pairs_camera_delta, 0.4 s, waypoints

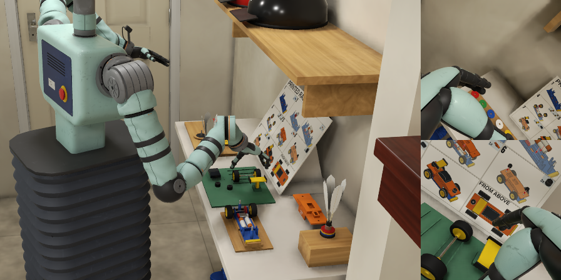R 128 87 1874, -8 77 63, 98 -5 18, 81, tips 13 -18 100, 18 93 103, 4 97 102. L -190 -300 2162, 79 48 -37, -44 3 -90, 81, tips 13 10 103, 18 -89 104, 3 -89 105. Base. Camera 1747, 3 -91 -42

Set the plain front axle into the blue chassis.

R: position x=+2 y=-7 z=+21 rotation rx=-1.4 ry=+0.1 rz=-0.4 thumb thumb_x=+0 thumb_y=+0 thumb_z=+0 index index_x=+0 index_y=+3 index_z=-2 middle middle_x=+0 middle_y=-1 middle_z=-1 | L: position x=+0 y=+0 z=+0 rotation rx=+0.1 ry=+0.1 rz=+0.0 | base forward=+0 left=+0 turn_left=+0.0
